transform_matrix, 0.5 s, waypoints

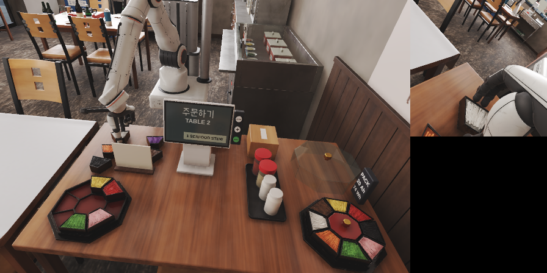R 406 -191 39, 0 -1 -100, -95 -32 0, 70, tips 21 21 177, 34 111 178, 9 112 178, -14 58 94, -30 55 84. Base. Camera 1275 241 719, -80 -4 -60, -8 100 5
matrix: 0.323 -0.946 0.002 0.406 -0.946 -0.323 -0.006 -0.191 0.006 0.000 -1.000 0.039; gripper: 0.070; thumb: 0.021 0.021 0.177; index: 0.034 0.111 0.178; middle: 0.009 0.112 0.178; ring: -0.014 0.058 0.094; little: -0.030 0.055 0.084
base: 0.000 0.000 0.000

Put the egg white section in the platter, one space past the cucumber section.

matrix: 0.329 -0.944 0.005 0.406 -0.944 -0.329 -0.006 -0.190 0.007 -0.003 -1.000 0.037; gripper: 0.063; thumb: 0.021 0.027 0.177; index: 0.034 0.105 0.178; middle: 0.009 0.106 0.178
